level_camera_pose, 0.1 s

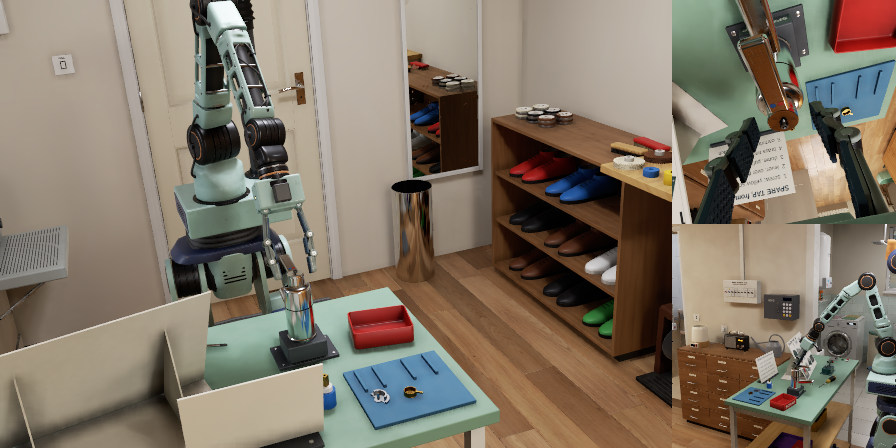R -138 635 1369, 15 88 -45, 95 0 31, 60. Base. Camera 838, -3 37 93, 100 8 0
R465659592515588455595500531060 B500500500

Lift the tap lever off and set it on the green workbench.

R465661592515588454595500531060
